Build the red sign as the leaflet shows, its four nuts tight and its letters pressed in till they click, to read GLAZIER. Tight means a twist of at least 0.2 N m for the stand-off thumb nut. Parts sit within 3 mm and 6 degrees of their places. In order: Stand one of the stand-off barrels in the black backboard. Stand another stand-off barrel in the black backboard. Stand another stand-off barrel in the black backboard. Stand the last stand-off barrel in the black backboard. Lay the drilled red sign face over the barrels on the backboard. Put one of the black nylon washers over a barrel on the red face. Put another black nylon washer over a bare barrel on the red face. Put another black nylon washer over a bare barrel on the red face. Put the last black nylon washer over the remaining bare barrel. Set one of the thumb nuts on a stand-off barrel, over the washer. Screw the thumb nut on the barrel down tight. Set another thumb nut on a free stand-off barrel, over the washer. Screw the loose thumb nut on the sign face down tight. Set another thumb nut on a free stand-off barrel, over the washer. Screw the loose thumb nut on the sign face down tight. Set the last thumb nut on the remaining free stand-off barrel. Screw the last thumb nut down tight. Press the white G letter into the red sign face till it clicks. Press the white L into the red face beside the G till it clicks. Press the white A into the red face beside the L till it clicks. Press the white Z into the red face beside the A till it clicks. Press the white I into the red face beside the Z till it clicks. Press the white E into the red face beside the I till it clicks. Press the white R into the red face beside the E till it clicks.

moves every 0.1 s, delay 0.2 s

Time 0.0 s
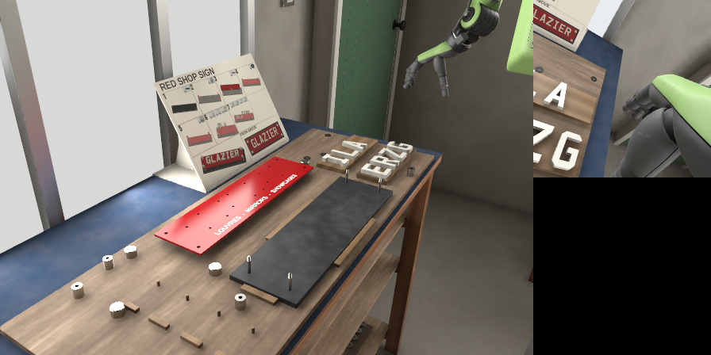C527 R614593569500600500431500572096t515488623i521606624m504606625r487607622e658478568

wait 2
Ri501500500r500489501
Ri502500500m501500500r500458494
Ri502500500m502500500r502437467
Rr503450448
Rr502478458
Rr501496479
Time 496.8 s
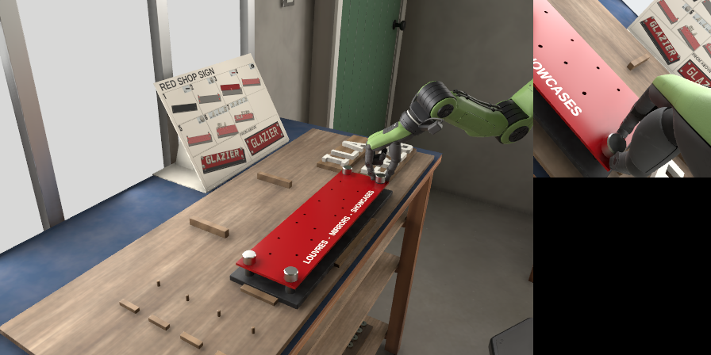C527 R571629505501600500403501525009t511529625i516560626m506545569r490542562e657604532

Rt492501500i508500501
Rt487505500i512496501
Rt487507500i512493500
Rt494508500i506492499
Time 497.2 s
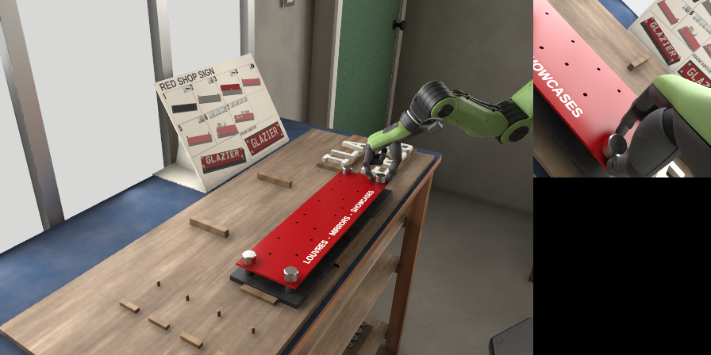C527 R571629505500600500403501525015t509525625i521565626m506545569r490542562e657604532

Rt503510499i499490498
Rt509513499i493488497
Rt510512498i493487496
Rt510506500i494490497
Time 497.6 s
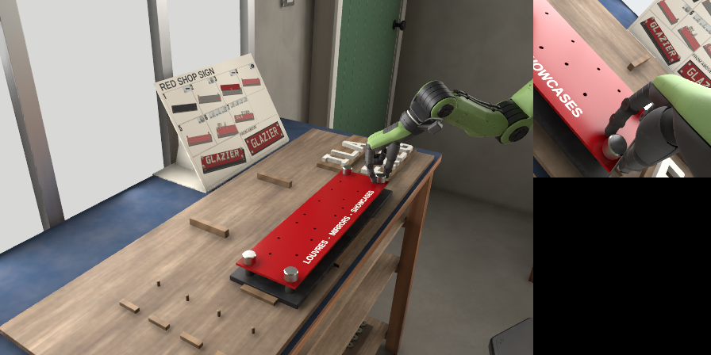C527 R571629505500600500403501525001t502535625i529557626m506545569r490542562e657604532

Rt511506499i495491496
Ri494491496
Rt511507498i494490496
Rt511509497i494490496
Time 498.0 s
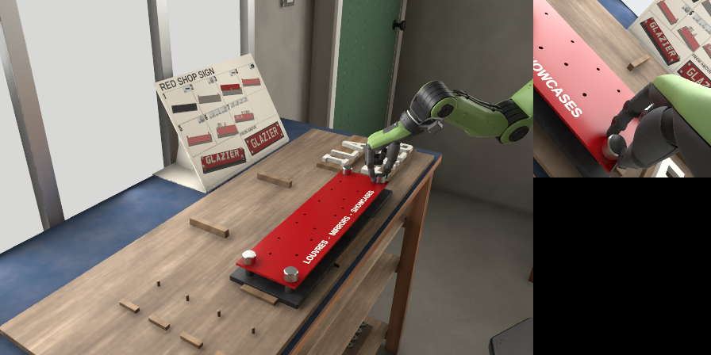C527 R571629505500600500403500525002t504535625i527558627m506545569r490542562e657604532

Rt511510497i495490496
Rt511511497i496489496
Rt510512496i497489496
hold
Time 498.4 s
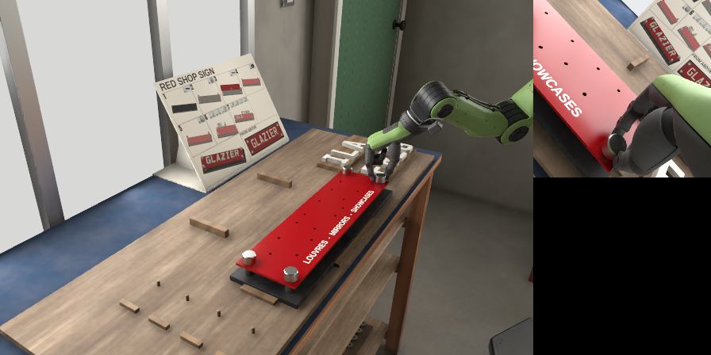C527 R571629505500600500403500525007t509531625i519560626m506545569r490542562e657604532

Rt504497500i499504500
Rt503495500i500507500
Rt501495500i501506500
Rt495498500i506503500
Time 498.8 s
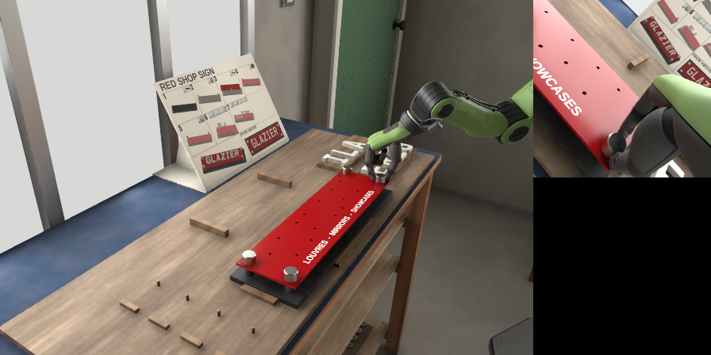C527 R571629505501600500403501525009t512529625i515560626m506545569r490542562e657604532

Rt489503500i511498500
Rt487507500i513494500
Rt491508500i508493500
Rt499509500i501491499
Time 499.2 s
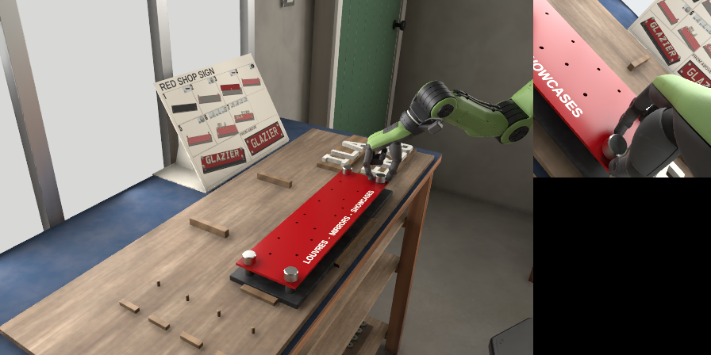C527 R571629505500600500403501525014t505526625i524564626m506545569r490542562e657604532

Rt507511499i495489498
Rt510512498i493487496
Rt510507499i494490497
Rt510506500
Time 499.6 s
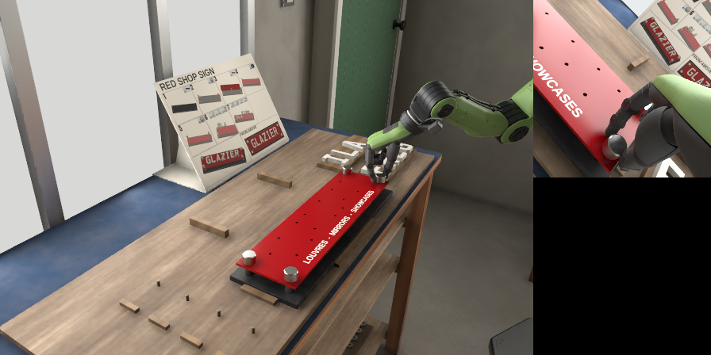C527 R571629505500600500403501525000t502536625i528557626m506545569r490542562e657604532

Rt511506499i495491496
Rt511507498i495490496
Rt511508498i494490496
Rt511509497i494490496
